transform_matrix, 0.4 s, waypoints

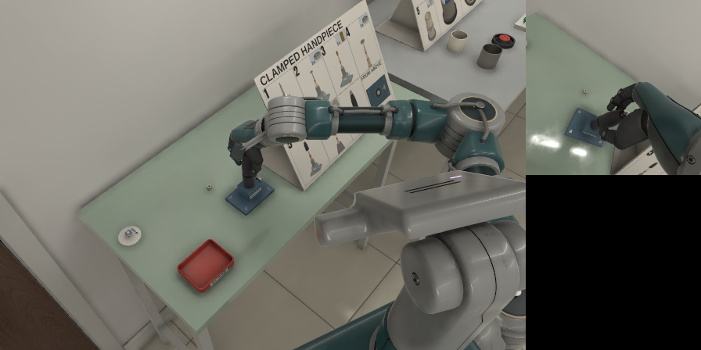R 580 -31 117, -1 0 -100, 96 28 -1, 30, tips 20 24 124, 24 70 125, 5 69 125, -10 42 56, -22 42 51. Base. Camera -31 193 864, 59 -25 -77, -42 -91 -3
matrix: -0.283 0.959 -0.008 0.580 0.959 0.283 0.004 -0.031 0.006 -0.007 -1.000 0.117; gripper: 0.030; thumb: 0.020 0.024 0.124; index: 0.024 0.070 0.125; middle: 0.005 0.069 0.125; ring: -0.010 0.042 0.056; little: -0.022 0.042 0.051
base: 0.000 0.000 0.000

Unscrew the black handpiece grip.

matrix: 0.235 0.972 -0.002 0.580 0.972 -0.234 0.005 -0.029 0.004 -0.003 -1.000 0.117; gripper: 0.032; thumb: 0.016 0.023 0.124; middle: 0.006 0.071 0.125; ring: -0.010 0.040 0.064; little: -0.022 0.040 0.056
